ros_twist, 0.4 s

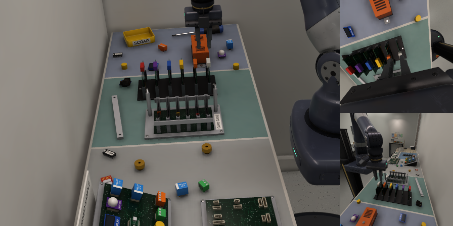R 413 -305 149, 0 0 -100, -100 -7 0, 21. Base. Camera 379 1044 865, 10 -80 -59, -100 -7 -7

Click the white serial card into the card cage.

twist: {linear: {x: -0.018, y: 0.025, z: -0.054}, angular: {x: 0.00, y: 0.00, z: 0.02}}
gripper: {position: 0.021}
cmd_vel: {linear: {x: 0.000, y: 0.000}, angular: {z: 0.000}}
